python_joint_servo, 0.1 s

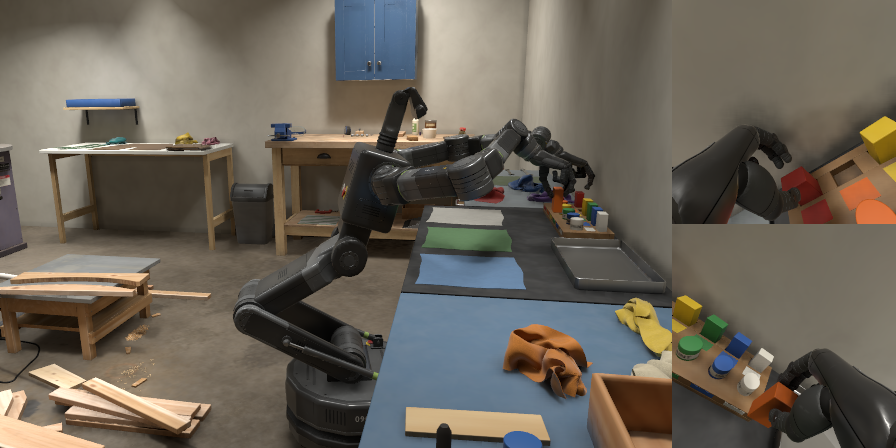R joints 129 61 -88 114 -117 87 -113, 579 -300 145, 20 -5 -98, 94 -28 20, 19, tips 15 27 124, 24 61 125, 6 62 126, -10 43 56, -22 42 51. L joints 118 8 -90 46 75 -53 32, 798 23 100, 19 -10 -98, -95 22 -21, 33, tips 15 -23 125, 23 -71 125, 7 -71 125, -10 -41 66, -21 -40 59. Torso joints 106. Base. Camera -144 -1909 459, 4 97 -24, 100 -5 -2
right.servo_j([2.257, 1.072, -1.529, 1.986, -2.034, 1.515, -1.978])
right.gripper.move(0.019)
right.move_thumb(0.015, 0.027, 0.124)
right.move_index(0.024, 0.061, 0.125)
right.move_middle(0.006, 0.062, 0.126)
right.move_ring(-0.010, 0.043, 0.056)
right.move_little(-0.022, 0.042, 0.051)
left.servo_j([2.052, 0.147, -1.565, 0.810, 1.310, -0.929, 0.561])
left.gripper.move(0.033)
left.move_thumb(0.015, -0.023, 0.125)
left.move_index(0.023, -0.071, 0.125)
left.move_middle(0.007, -0.071, 0.125)
left.move_ring(-0.010, -0.041, 0.066)
left.move_little(-0.021, -0.040, 0.059)
torso.move(0.106)
base.move(0.000, 0.000, 0.000)

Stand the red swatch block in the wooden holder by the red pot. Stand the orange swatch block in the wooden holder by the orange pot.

right.gripper.move(0.004)
right.move_thumb(0.019, 0.049, 0.117)
right.move_index(0.022, 0.048, 0.121)
right.move_middle(0.006, 0.054, 0.123)
right.move_ring(-0.011, 0.043, 0.056)
right.move_little(-0.021, 0.041, 0.052)
left.servo_j([2.069, 0.135, -1.548, 0.783, 1.323, -0.952, 0.536])
left.move_middle(0.007, -0.070, 0.125)
left.move_ring(-0.010, -0.040, 0.066)
left.move_little(-0.022, -0.039, 0.059)
